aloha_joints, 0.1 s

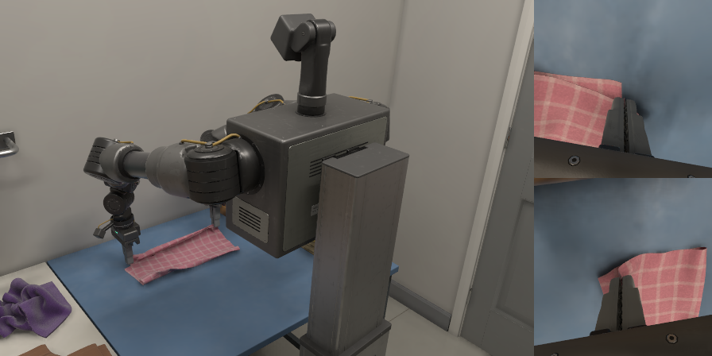R joints 82 6 -122 58 -59 19 54, 569 -136 853, -16 6 -99, -99 -4 15, 2. L joints 80 10 -126 56 -52 16 47, 596 186 825, -6 -5 -100, 99 -11 -5, 2. Torso joints 839. Base. Camera -690 844 1755, 65 -63 -41, -68 -73 4
[1.397, 0.168, -2.203, 0.970, -0.916, 0.279, 0.823, 0.02, 1.425, 0.111, -2.127, 1.012, -1.037, 0.327, 0.949, 0.02, 0.839, 0.000, 0.000, 0.000]

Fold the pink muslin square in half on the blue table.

[1.376, 0.173, -2.162, 0.957, -0.947, 0.255, 0.792, 0.15, 1.425, 0.111, -2.127, 1.013, -1.038, 0.328, 0.949, 0.02, 0.839, 0.000, 0.000, 0.000]
